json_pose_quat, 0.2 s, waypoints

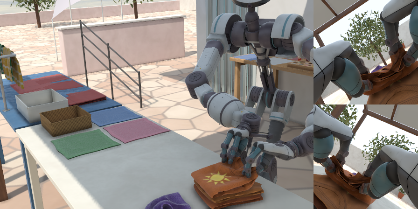R 905 328 101, 76 7 -65, 65 5 76, 5, tips 21 39 155, 30 64 155, 5 65 155. L 949 429 98, 69 -30 -65, -60 27 -76, 2, tips 22 -37 153, 30 -59 154, 10 -59 153. Base. Camera 2048 1005 747, -71 -64 -30, -66 75 -5
{"right": {"position": [0.905, 0.328, 0.101], "rotation": [0.281, 0.617, 0.667, 0.309], "gripper": 0.005, "thumb": [0.021, 0.039, 0.155], "index": [0.030, 0.064, 0.155], "middle": [0.005, 0.065, 0.155]}, "left": {"position": [0.949, 0.429, 0.098], "rotation": [0.229, -0.494, 0.763, -0.347], "gripper": 0.002, "thumb": [0.022, -0.037, 0.153], "index": [0.030, -0.059, 0.154], "middle": [0.010, -0.059, 0.153]}, "base": [0.000, 0.000, 0.000]}

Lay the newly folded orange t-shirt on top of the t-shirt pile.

{"right": {"position": [0.898, 0.330, 0.093], "rotation": [0.286, 0.615, 0.666, 0.311], "gripper": 0.000, "thumb": [0.026, 0.083, 0.136], "index": [0.028, 0.037, 0.143], "middle": [0.007, 0.052, 0.148]}, "left": {"position": [0.942, 0.432, 0.090], "rotation": [0.232, -0.493, 0.761, -0.352], "gripper": 0.000, "thumb": [0.025, -0.073, 0.139], "index": [0.028, -0.037, 0.143], "middle": [0.007, -0.049, 0.148]}}
